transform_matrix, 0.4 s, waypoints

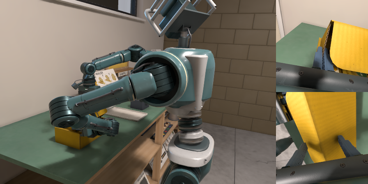R 485 -14 165, -6 -1 -100, 100 -4 -6, 82. L 485 110 106, 98 -1 -19, -1 -100 -1, 2. Base. Camera -160 870 526, 38 -89 -24, -91 -40 5
right matrix: 0.039 0.998 -0.059 0.485 0.999 -0.039 -0.011 -0.014 -0.014 -0.058 -0.998 0.165; gripper: 0.082
left matrix: 0.190 -0.012 0.982 0.485 -0.007 -1.000 -0.011 0.110 0.982 -0.005 -0.190 0.106; gripper: 0.002
base: 0.000 0.000 0.000

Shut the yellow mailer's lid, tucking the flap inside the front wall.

right matrix: 0.040 0.998 -0.056 0.486 0.999 -0.041 -0.009 -0.014 -0.011 -0.056 -0.998 0.161
left matrix: 0.190 -0.004 0.982 0.486 -0.006 -1.000 -0.003 0.110 0.982 -0.005 -0.190 0.106; gripper: 0.024
